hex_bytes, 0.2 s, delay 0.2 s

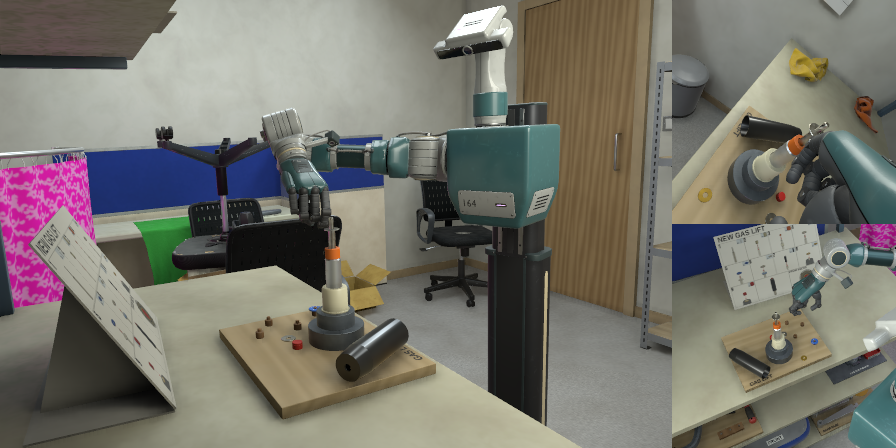R -48 182 976, 1 100 -1, 42 -1 -91, 19, tips 17 23 107, 17 71 108, 6 43 74, -10 39 64, -22 39 58. Camera 384, -1 17 98, 100 5 0

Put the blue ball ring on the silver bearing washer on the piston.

81177CA39800800800CC3800800800800800800800800800800800800800800800
